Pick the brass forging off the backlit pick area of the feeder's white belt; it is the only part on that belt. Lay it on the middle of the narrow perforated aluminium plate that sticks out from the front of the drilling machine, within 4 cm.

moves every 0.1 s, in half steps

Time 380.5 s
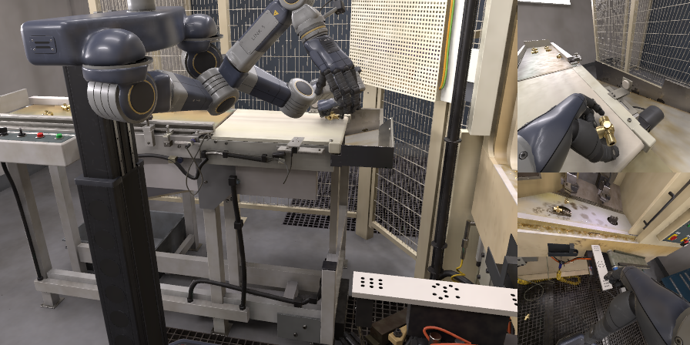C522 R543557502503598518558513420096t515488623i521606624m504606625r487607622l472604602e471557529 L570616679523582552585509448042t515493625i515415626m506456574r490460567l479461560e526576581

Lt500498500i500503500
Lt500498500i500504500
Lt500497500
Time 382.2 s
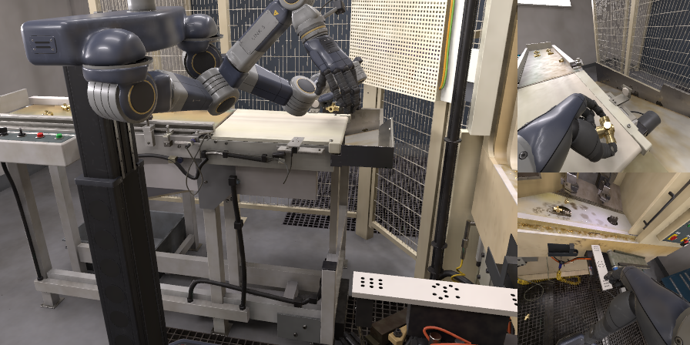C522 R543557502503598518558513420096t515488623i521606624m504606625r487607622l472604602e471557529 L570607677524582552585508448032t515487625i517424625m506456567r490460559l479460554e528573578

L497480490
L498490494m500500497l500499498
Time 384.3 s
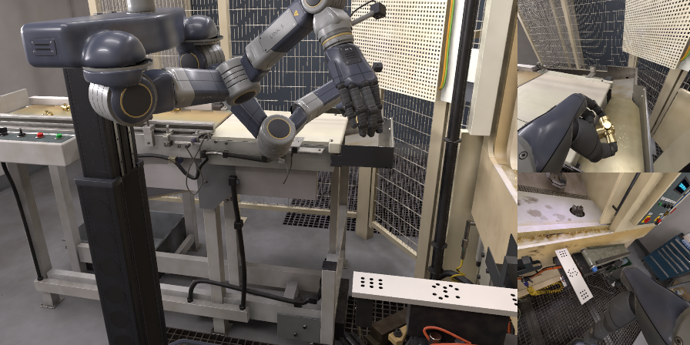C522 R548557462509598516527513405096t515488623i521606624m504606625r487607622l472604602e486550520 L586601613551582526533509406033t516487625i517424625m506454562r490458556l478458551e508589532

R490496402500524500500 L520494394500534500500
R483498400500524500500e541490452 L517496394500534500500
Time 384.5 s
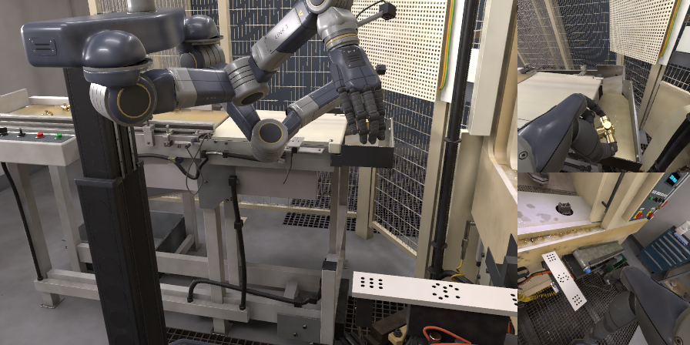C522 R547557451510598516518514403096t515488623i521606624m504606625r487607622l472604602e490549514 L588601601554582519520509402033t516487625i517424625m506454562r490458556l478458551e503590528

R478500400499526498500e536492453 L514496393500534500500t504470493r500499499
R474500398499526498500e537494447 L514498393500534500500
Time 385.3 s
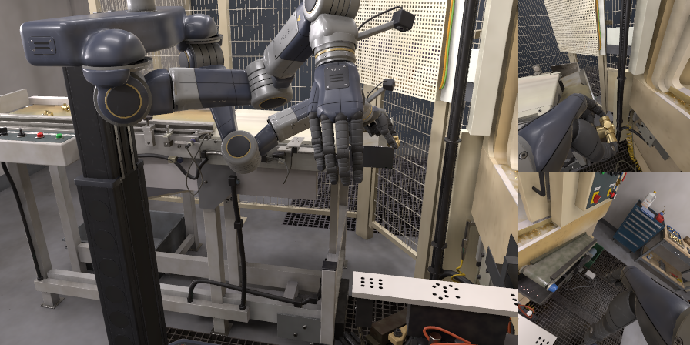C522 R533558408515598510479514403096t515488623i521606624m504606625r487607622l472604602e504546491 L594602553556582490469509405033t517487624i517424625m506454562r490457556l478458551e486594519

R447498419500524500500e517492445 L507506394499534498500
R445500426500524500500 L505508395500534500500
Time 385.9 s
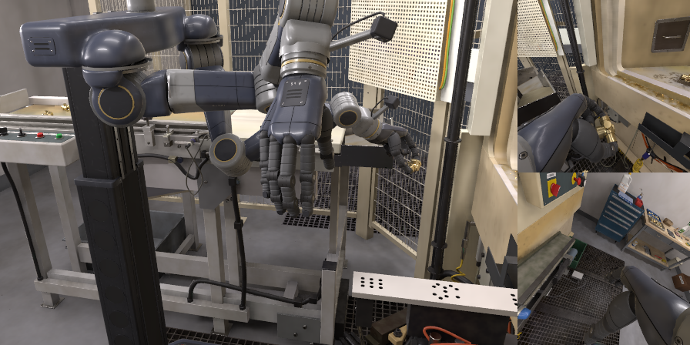C522 R516558385518598506457513411096t515488623i521606624m504606625r487607622l472604602e507544474 L596606516548582469436509424033t517487624i517424625m506454562r490457556l478458551e480595517

R453498458500516500500 L498514396499534498500
R455498464500514500500 L495516396499534498500
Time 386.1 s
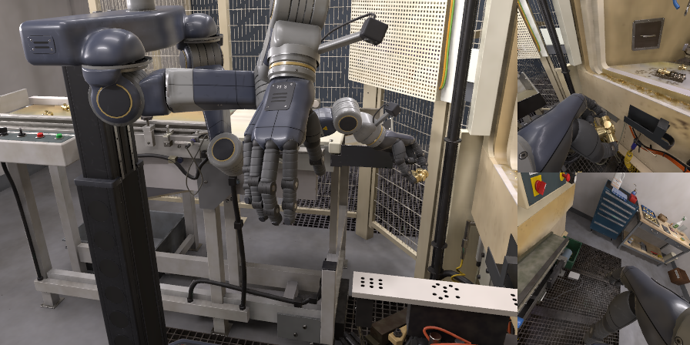C522 R511558381518598506452514414096t515488623i521606624m504606625r487607622l472604602e508543470 L595608504544582463427509433033t517487624i517424625m506454562r490457556l478458551e479594516

R460498470500512500500 L492518398500534500500
R467498475500512500500 L492516398500532500500
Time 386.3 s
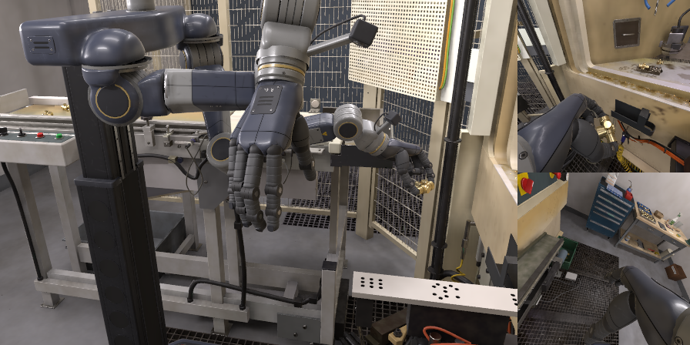C522 R507558377519598505448514416096t515488623i521606624m504606625r487607622l472604602e508543466 L594610492538582458419509442033t517487624i517424625m506454562r490457556l478458551e479594516

R473498483498508501500 L489518398498532501500
R480498488498506501500 L488520396497534500500
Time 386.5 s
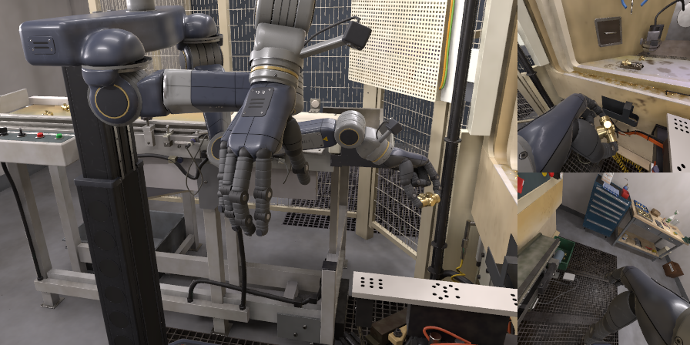C522 R504558375518598504446513417096t515488623i521606624m504606625r487607622l472604602e508543464 L593613480533582454412508453033t517487624i517424625m506454562r490457556l478458551e479593515

R486498496 L488522399499534498500
R493498501 L485522402499534498500
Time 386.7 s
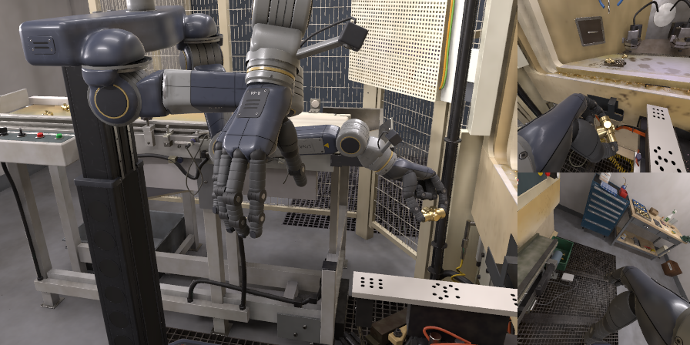C522 R503558374518598504445513418096t515488623i521606624m504606625r487607622l472604602e508543462 L592616469527582450407509465033t517487624i517424625m506454562r490457556l478458551e480592515

L482522401499534498500
L481524400500534500500
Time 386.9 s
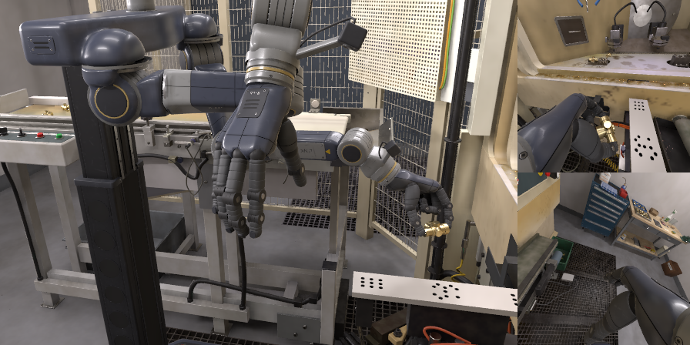C522 R503558374518598504445513418096t515488623i521606624m504606625r487607622l472604602e508543462 L589619457520582447403509477033t517487624i517424625m506454562r490457556l478458551e482591514

L480524406498532501500
L480524415498530501500
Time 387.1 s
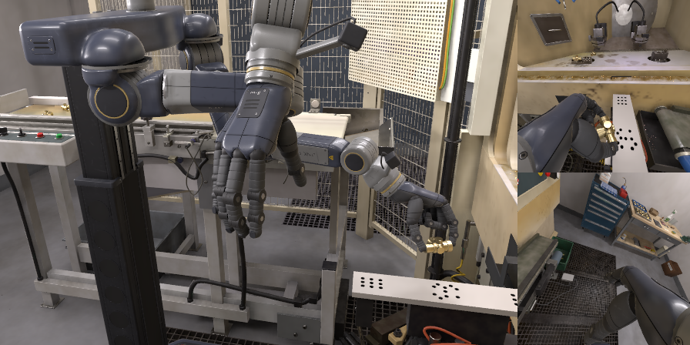C522 R503558374518598504445513418096t515488623i521606624m504606625r487607622l472604602e508543462 L588621449515582445401508486033t517487624i517424625m506454562r490457556l478458551e485588513

L484518436499524498500
L486510454499516498500
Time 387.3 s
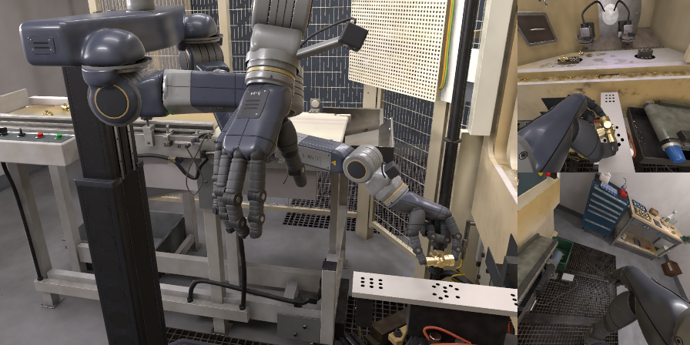C522 R503558374518598504445513418096t515488623i521606624m504606625r487607622l472604602e508543462 L586624441509582444400508496033t517487624i517424625m506454562r490457556l478458551e488585513

L490506472497510500500
L493502485497506500500
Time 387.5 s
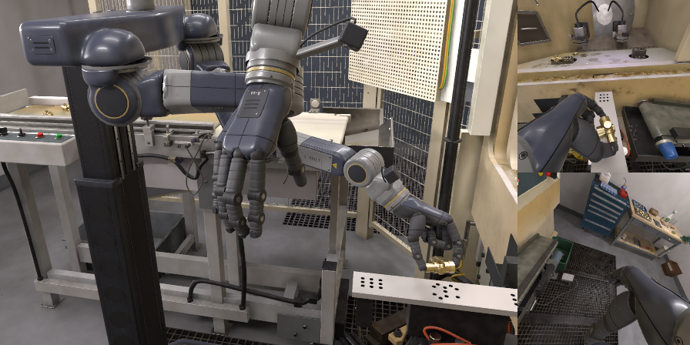C522 R503558374518598504445513418096t515488623i521606624m504606625r487607622l472604602e508543462 L584625437507582443400508500033t517487624i517424625m506454562r490457556l478458551e490584512

L495500494500504500500
L497498497
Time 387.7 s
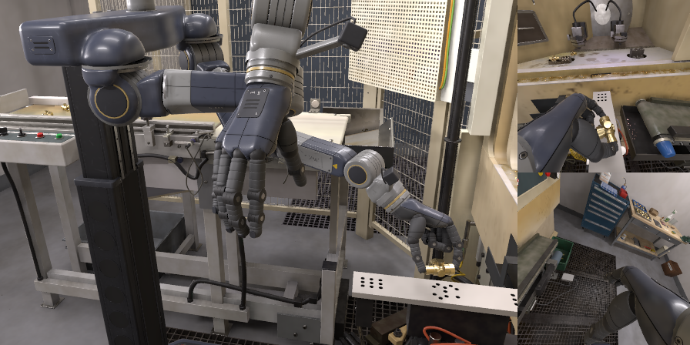C522 R503558374518598504445513418096t515488623i521606624m504606625r487607622l472604602e508543462 L584625436506582443400508501033t517487624i517424625m506454562r490457556l478458551e490583512

hold
hold
hold
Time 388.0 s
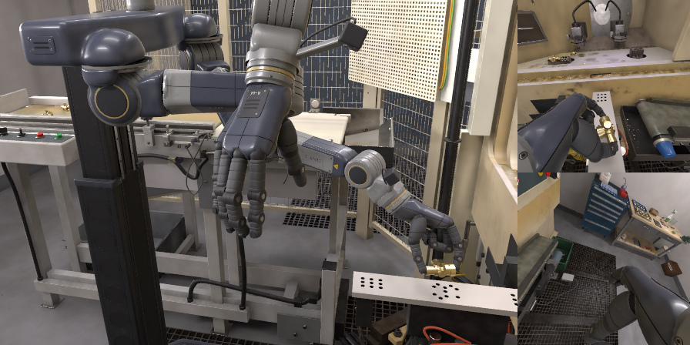C522 R503558374518598504445513418096t515488623i521606624m504606625r487607622l472604602e508543462 L584625435506582443400508501033t517487624i517424625m506454562r490457556l478458551e491583512

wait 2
R497496505 L498496507
R495496507 L498496510
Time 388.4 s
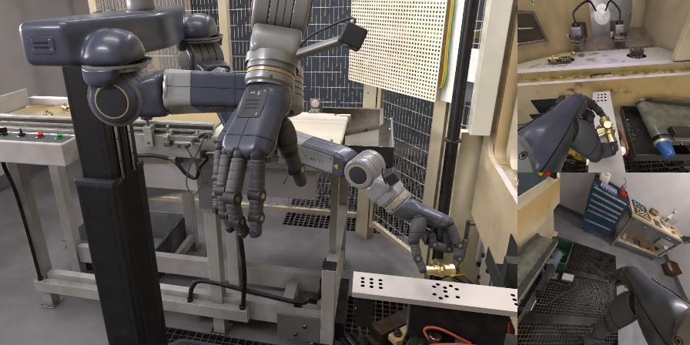C522 R503558375518598504445513418096t515488623i521606624m504606625r487607622l472604602e508543463 L584625436506582443400508501033t517487624i517424625m506454562r490457556l478458551e491583512

hold
hold
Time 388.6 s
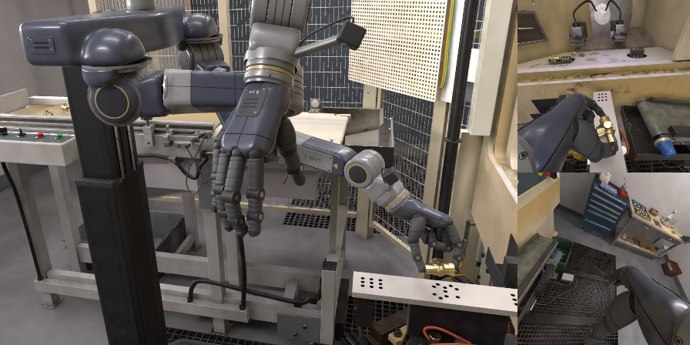C522 R503557375518598504445513418096t515488623i521606624m504606625r487607622l472604602e508543463 L584625436506582443400508501033t517487624i517424625m506454562r490457556l478458551e490583512

hold
L500514503
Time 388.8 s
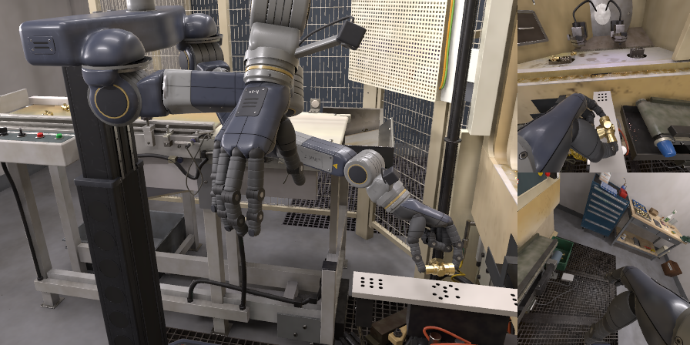C522 R503557375518598504445513418096t515488623i521606624m504606625r487607622l472604602e508543463 L584626436506582443400508501033t517487624i517424625m506454562r490457556l478458551e490583512

L501530502
L501540504t501470494
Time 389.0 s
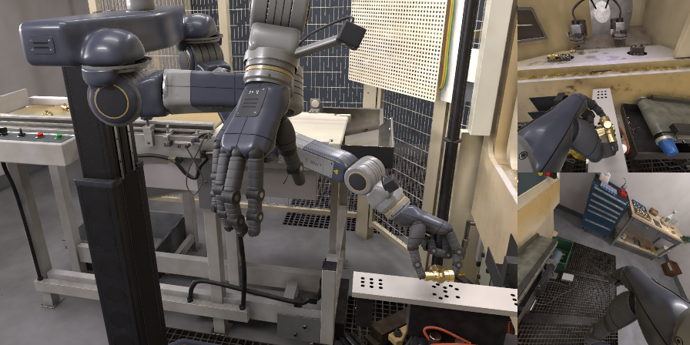C522 R503557375518598504445513418096t515488623i521606624m504606625r487607622l472604602e508543463 L585630436506582443400508501033t517487624i517424625m506454562r490457556l478458551e492583513

L501536504
L498530504
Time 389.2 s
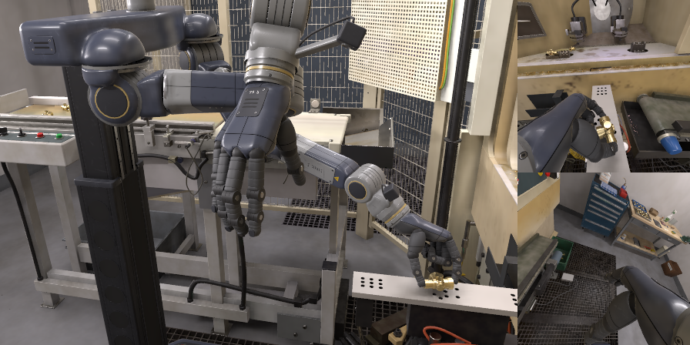C522 R503557375518598504445513418096t515488623i521606624m504606625r487607622l472604602e508543463 L585635436506582443400508501033t516487625i517424625m506454562r490457556l478458551e494583514

L498518504
L498508504
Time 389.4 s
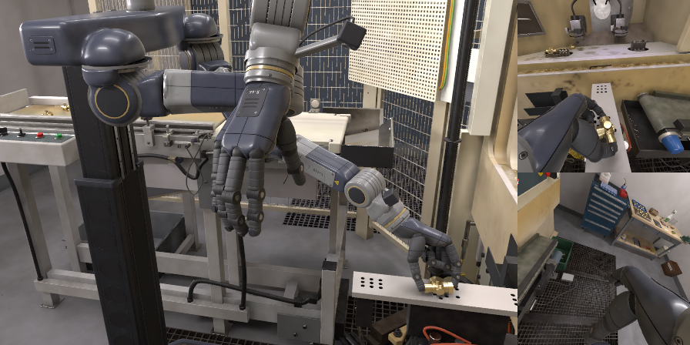C522 R503557375518598504445513418096t515488623i521606624m504606625r487607622l472604602e508543463 L585636436506582443400508501033t516487625i517424625m506454562r490457556l478458551e495583515

L498502504
L497502505
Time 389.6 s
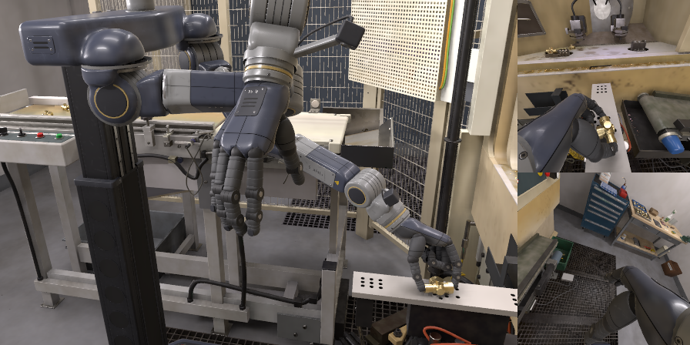C522 R503557375518598504445513418096t515488623i521606624m504606625r487607622l472604602e508543463 L585636436506582443400508501033t516487625i517425625m506454562r490457556l478458551e496583515

hold
hold
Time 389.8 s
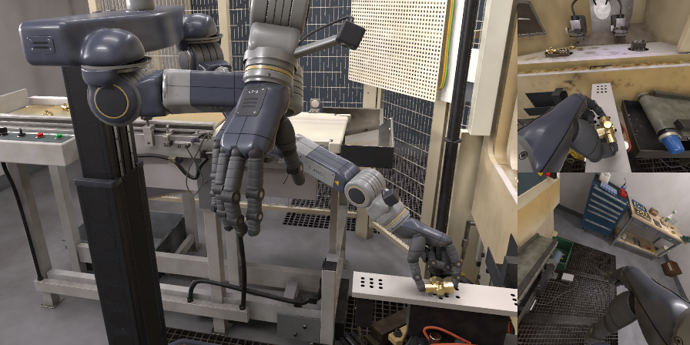C522 R503557375518598504445513418096t515488623i521606624m504606625r487607622l472604602e508543463 L585636436506582443400508501033t517487625i517425625m506454562r490457556l478458551e496583515

R500498503
Lt501477496i501522495
Lt500492499i500508499
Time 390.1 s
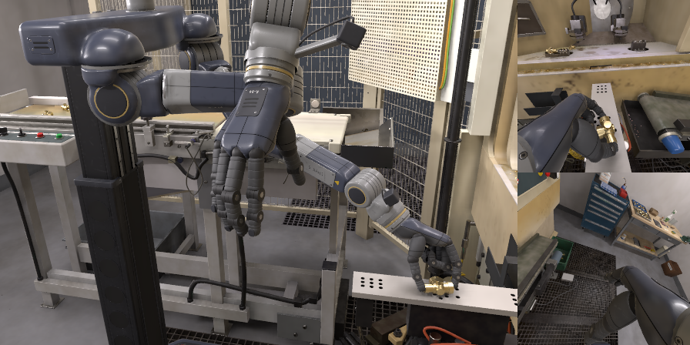C522 R503557375518598504445513418096t515488623i521606624m504606625r487607622l472604602e508543463 L585636436506582443400508501033t517487625i516424625m506454562r490457556l478458551e496583515

Lt500501500i500499500
Lt500502500i501498500
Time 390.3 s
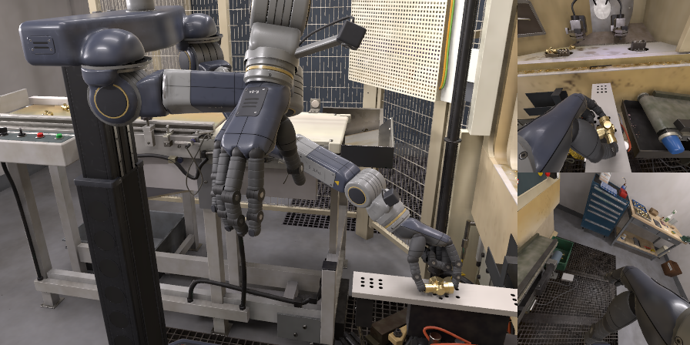C522 R503557375518598504445513418096t515488623i521606624m504606625r487607622l472604602e508543463 L585636436506582443400508501034t517488624i516424626m506454562r490457556l478458551e496583515

L495502504t500503500i501497500
Lt500504500i501497500
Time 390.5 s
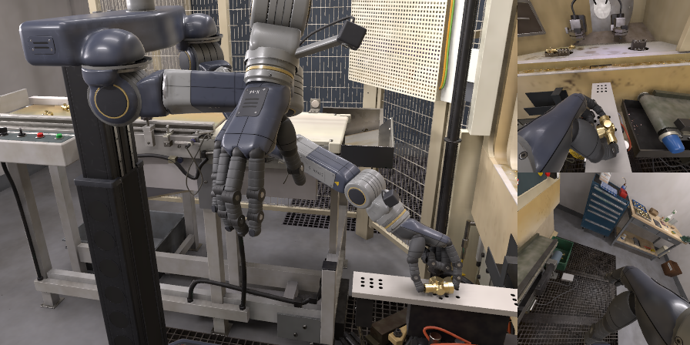C522 R503557375518598504445513418096t515488623i521606624m504606625r487607622l472604602e508543463 L585637436506582443400508501037t517490624i517421626m506454562r490457556l478458551e496583515

Lt499507500i499490500m500501505r500501504l500502504
Lt499504500i499492500m500501506l500501503
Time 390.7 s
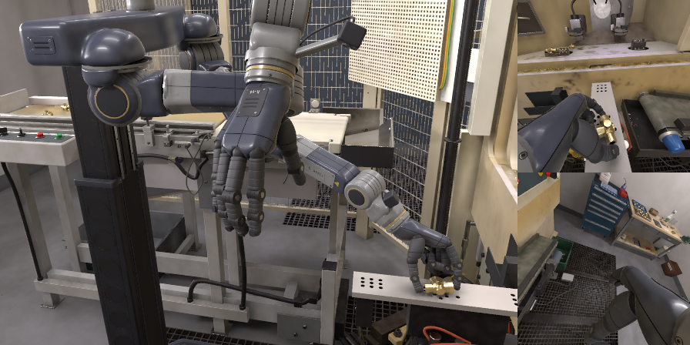C522 R503557375518598504445513418096t515488623i521606624m504606625r487607622l472604602e508543463 L585637436506582443400508501040t517492624i517420626m506455563r490457556l478458551e496583515

Li498495500m500500506r500502506l501502506
Lt499499500m500500506r500501503l501500503
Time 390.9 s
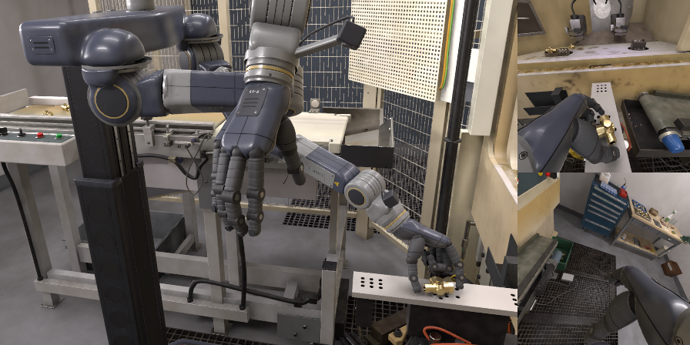C522 R503557375518598504445513418096t515488623i521606624m504606625r487607622l472604602e508543463 L585637436506582443400508501046t516495624i516413626m506456567r490458559l478460554e496583515

Lm500501505l500500503
L498494507m500501504r500500502l500500502
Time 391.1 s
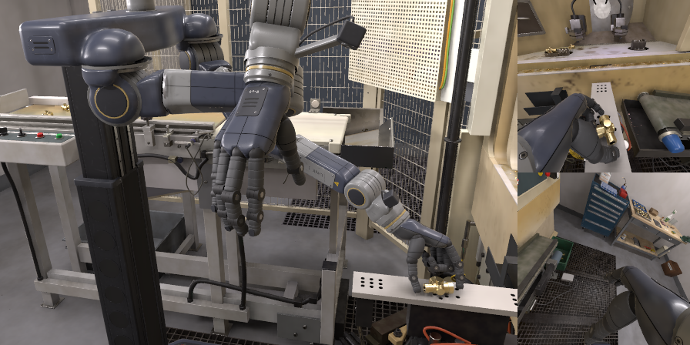C522 R503557375518598504445513418096t515488623i521606624m504606625r487607622l472604602e508543463 L585637436506582443400508501046t516495624i515412626m506456572r490459562l478460557e496583515

L499488511t499499500
L495478517r500500502
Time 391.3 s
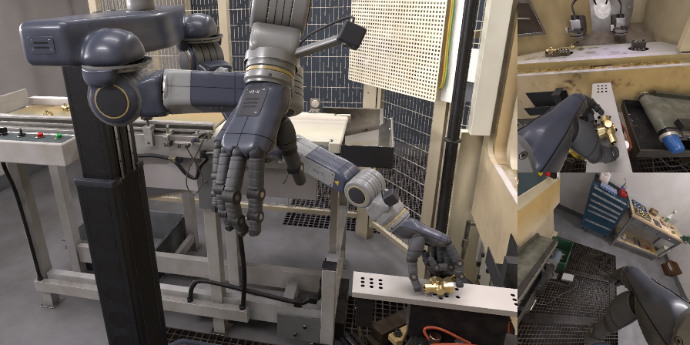C522 R503557375518598504445513418096t515488623i521606624m504606625r487607622l472604602e508543463 L585636437506582443400508501045t515494624i515412626m506456574r490459563l478460558e495583515

L496466524r500500502l501500501
L498450532r500500502
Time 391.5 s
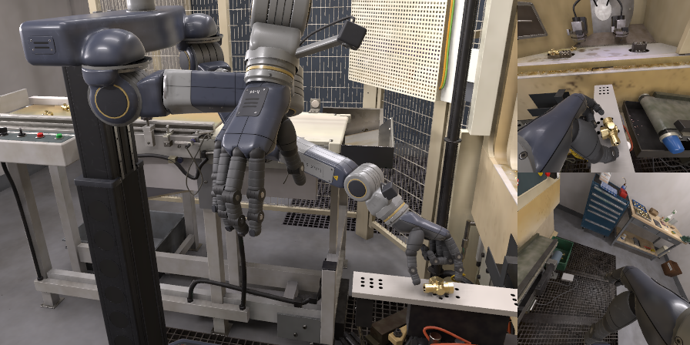C522 R503557375518598504445513418096t515488623i521606624m504606625r487607622l472604602e508543463 L585633439506582443400508501045t515494624i515412626m506456574r490459564l478460559e491585514

L500436538e474506490
L503426542l500501501
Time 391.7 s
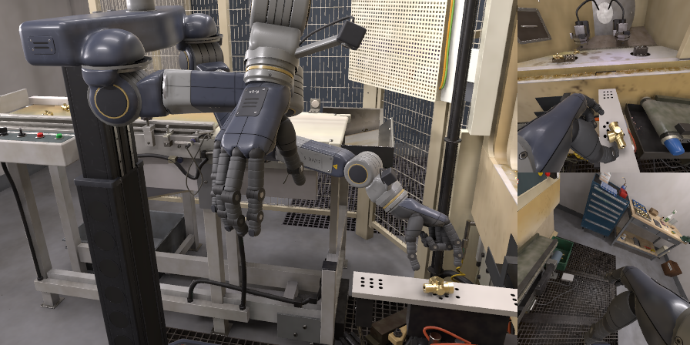C522 R503557375518598504445513418096t515488623i521606624m504606625r487607622l472604602e508543463 L585626443506582443400509501045t515494624i515412626m506456574r490459565l479460559e488587513

L506424542
L508432535
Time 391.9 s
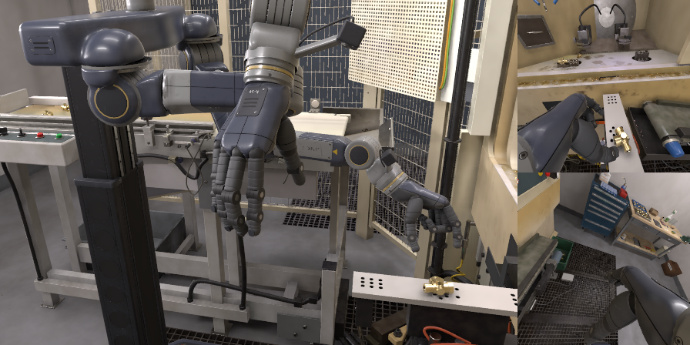C522 R503557375518598504445513418096t515488623i521606624m504606625r487607622l472604602e508543463 L586618447506582443400509501045t515494624i515412626m506456574r490459566l479461560e486587513

L506448523
L504470515
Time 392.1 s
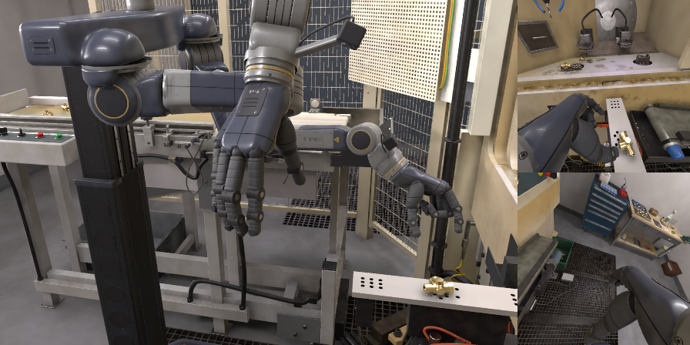C522 R503557375518598504445513418096t515488623i521606624m504606625r487607622l472604602e508543463 L587612450506582443400508501045t515494624i515412626m506456574r490459566l479461560e486586512

L502488509
hold
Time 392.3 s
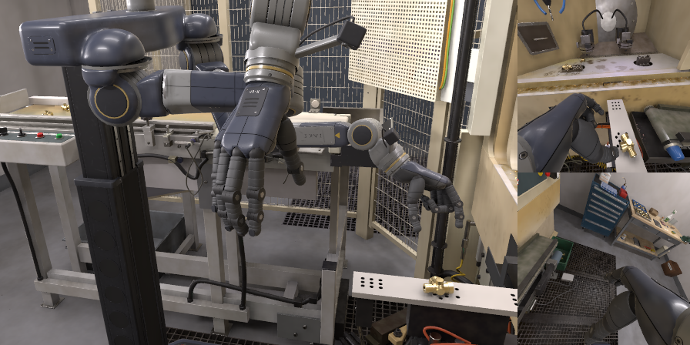C522 R503557375518598504445513418096t515488623i521606624m504606625r487607622l472604602e508543463 L587611450506582443400508501045t515494624i515412626m506456574r490459566l479461560e487586512

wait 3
L498498501
hold
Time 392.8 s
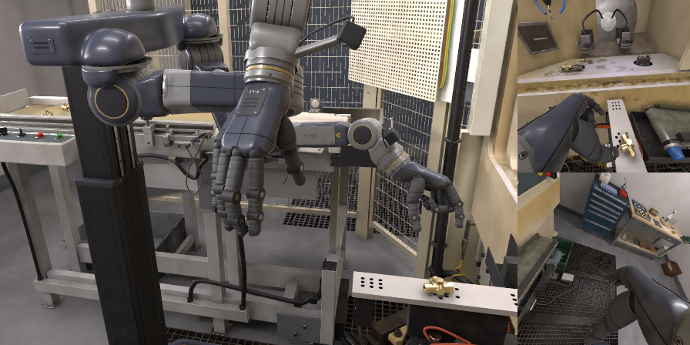C522 R503557375518598504445513418096t515488623i521606624m504606625r487607622l472604602e508543463 L587611450506582443400508501045t515494624i515412626m506456574r490459566l479461560e487585512

hold
hold
